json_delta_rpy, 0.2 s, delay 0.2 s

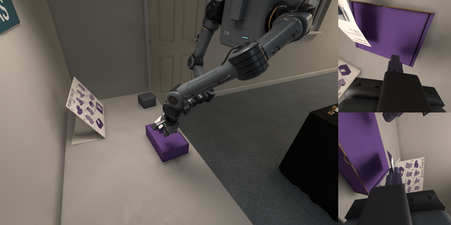R 421 -54 168, 94 2 -34, 34 1 94, 0. L 509 76 145, 0 -34 -94, -1 94 -34, 0. Base. Camera 818 737 760, -37 -75 -55, -90 43 2

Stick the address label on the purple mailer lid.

{"right": {"position": {"x": 2.3, "y": 14.5, "z": -5.4}, "rotation": {"roll": 0.0, "pitch": -0.2, "yaw": -0.1}}}
